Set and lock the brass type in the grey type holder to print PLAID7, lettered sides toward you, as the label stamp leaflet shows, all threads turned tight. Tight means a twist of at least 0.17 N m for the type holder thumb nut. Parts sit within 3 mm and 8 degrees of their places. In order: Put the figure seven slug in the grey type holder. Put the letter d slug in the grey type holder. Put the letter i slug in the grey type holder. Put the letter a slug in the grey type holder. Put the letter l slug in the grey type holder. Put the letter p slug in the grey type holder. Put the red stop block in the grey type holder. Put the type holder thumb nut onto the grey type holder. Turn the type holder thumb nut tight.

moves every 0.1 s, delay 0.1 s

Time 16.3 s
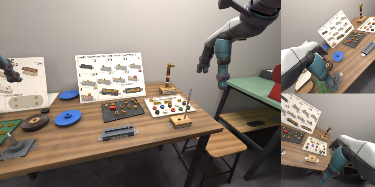C528 R558535349500600501502499600119t521486652i530630654m506630655e653527274 L400535327500600500498500400119t521513652i530370654m506370654e333553241

hold
Li499500500m500502500
Li497500500m500524498
Li494500500m500554482
Li493500499m502566454
Lm503548449
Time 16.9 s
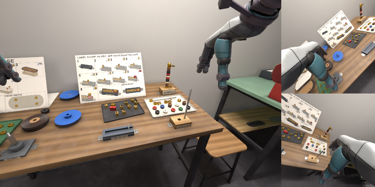C528 R558535349500600501502499600119t521486652i530630654m506630655e653527274 L400535327500600500498500400102t521514652i525371653m506412644e333553241

Lm502521463
hold
Lm500502492
Li499501500m500500494
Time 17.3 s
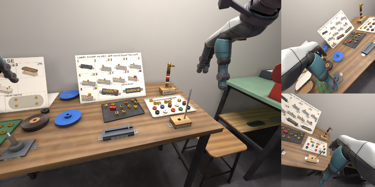C528 R558535349500600501502499600119t521486652i530630654m506630655e653527274 L400535327500600500498500400083t521514652i522374654m508446598e333553241

L501500501t500497501i499504500
L503500503500499500500t500493501i500507500e501498504
L510500509500497500500t500490501i500507499e505502518
L519500516500494500500t500489501i500507499e511501534
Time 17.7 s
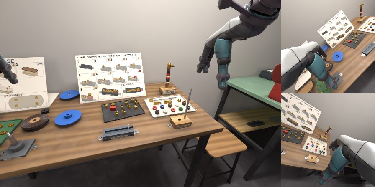C528 R558535349500600501502499600119t521486652i530630654m506630655e653527274 L401535328500600500499500400074t522509653i521383656m508445593e333553242

L528501523500492500500t500490500i500507499e515499544
L532500527500491500500t500490500i500508500e521499552
L533500528500491500500t500489500i500510500
L538502532500490500500t500489500i500511500
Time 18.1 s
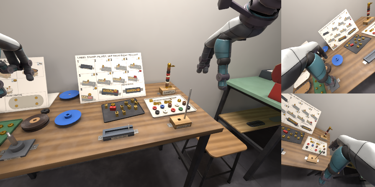C528 R558535349500600501502499600119t521486652i530630654m506630655e653527274 L412535338501600500510500401056t522495653i521393655m508445593e339553259

L544505538501487501500t500489500i500511500e535497560
L550513542501486501500t500490500i500511500e534486552
L551522543500486501500t500490500i501511500e532482544
L551532542500486500500t500491500i501511500e527478535
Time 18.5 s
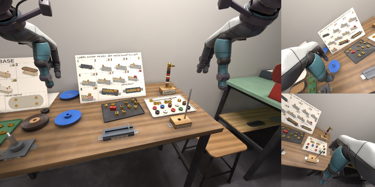C528 R558535349500600501502499600119t521486652i530630654m506630655e653527274 L430539353501600499528499404036t522482653i522406655m508446593e352552283

L551539542501486500500t500490500i501511500e527470531
L550545542502486500500t500490500i501505500e528463528
L550549542501486500500t500490500i501505500e533459529
L550551542501485499500t500500499i500502500e539463531
